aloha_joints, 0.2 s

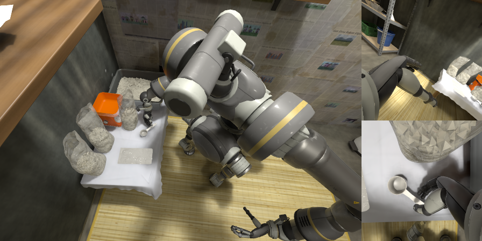R joints 12 26 18 88 57 -57 56, 371 -373 42, 7 78 -62, 13 -62 -77, 22, tips 13 22 104, 20 57 105, 6 56 105, -8 34 56, -17 32 50. L joints -3 63 -15 85 17 62 88, 373 348 203, 13 -93 -33, -99 -12 -6, 81, tips 13 10 103, 18 -89 104, 3 -89 105, -11 -90 102, -24 -88 86. Torso joints 12. Camera 642 179 1030, -39 -38 -84, -77 63 7
[-0.058, 1.107, -0.263, 1.485, 0.289, 1.082, 1.537, 1.00, 0.013, 0.010, 0.103, 0.018, -0.089, 0.104, 0.003, -0.089, 0.105, -0.011, -0.090, 0.102, -0.024, -0.088, 0.086, 0.207, 0.447, 0.320, 1.538, 1.001, -1.000, 0.977, 0.27, 0.013, 0.022, 0.104, 0.020, 0.057, 0.105, 0.006, 0.056, 0.105, -0.008, 0.034, 0.056, -0.017, 0.032, 0.050, 0.012]

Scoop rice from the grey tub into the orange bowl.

[-0.058, 1.107, -0.263, 1.485, 0.289, 1.082, 1.538, 1.00, 0.013, 0.010, 0.103, 0.018, -0.089, 0.104, 0.003, -0.089, 0.105, -0.011, -0.090, 0.102, -0.024, -0.088, 0.086, 0.207, 0.447, 0.319, 1.538, 1.000, -1.000, 0.978, 0.27, 0.013, 0.022, 0.104, 0.021, 0.056, 0.106, 0.006, 0.056, 0.105, -0.008, 0.034, 0.056, -0.017, 0.032, 0.051, 0.012]
